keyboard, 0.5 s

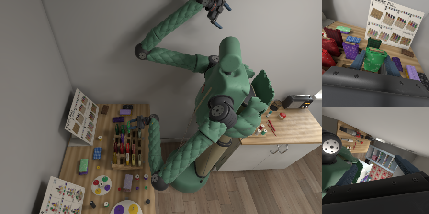R 462 496 1207, 84 52 16, 35 -74 58, 110. L -122 1283 881, -92 38 -8, -8 -1 100, 55. Base. Camera 1462, 8 76 65, 99 -10 0

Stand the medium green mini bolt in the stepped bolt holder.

R> a1 w2 L> a1 f7 s4 x10
